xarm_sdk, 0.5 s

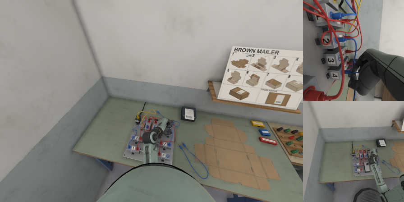R 546 -89 95, 17 -73 -66, 99 13 11, 0, tips 22 43 129, 25 67 131, 8 53 90, -14 48 80. Base. Head 7 46. Camera 110 9 835, 69 8 -72, 11 -99 0
arm.set_servo_cartesian([545.7, -88.8, 94.7, 170.2, 47.9, 90.1])
arm.set_gripper_position(0)
arm.move_thumb(22.1, 42.6, 128.7)
arm.move_index(24.5, 67.4, 130.7)
arm.move_middle(8.0, 52.5, 89.7)
arm.move_ring(-13.6, 48.5, 79.9)
base.move(0.0, 0.0, 0.0)
head.move(6.6, 45.9)

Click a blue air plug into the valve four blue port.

arm.set_servo_cartesian([545.7, -89.5, 85.9, 170.2, 47.9, 90.2])
arm.set_gripper_position(3)
arm.move_thumb(22.0, 48.5, 128.9)
arm.move_index(24.6, 62.7, 130.5)
arm.move_middle(7.9, 52.0, 89.3)
arm.move_ring(-13.6, 48.5, 79.6)
base.move(0.1, 0.0, 0.0)
